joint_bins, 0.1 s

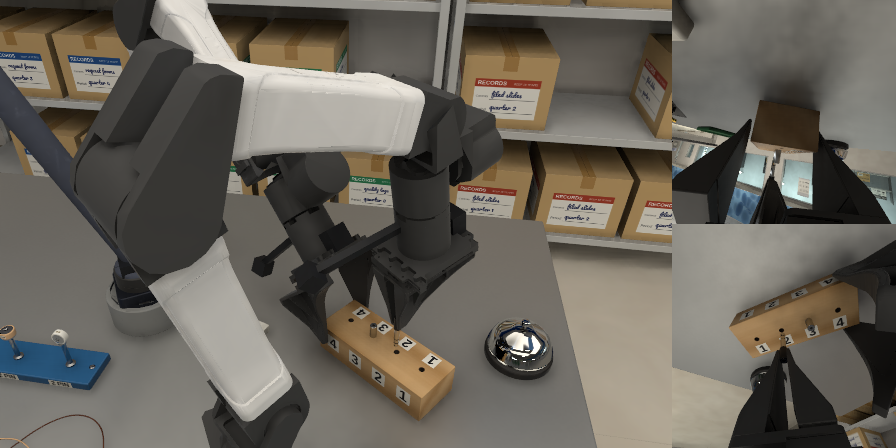R joints 15 -15 122 63 91 5, 257 -246 99, 17 3 -98, -16 99 0, 8. L joints 70 23 106 6 90 0, 225 -162 33, 24 -66 -71, 94 34 0, 71. Camera 1 -637 544, 34 75 -56, 91 -42 0

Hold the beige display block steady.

128 128 128 128 128 128 0 128 128 128 128 128 128 183
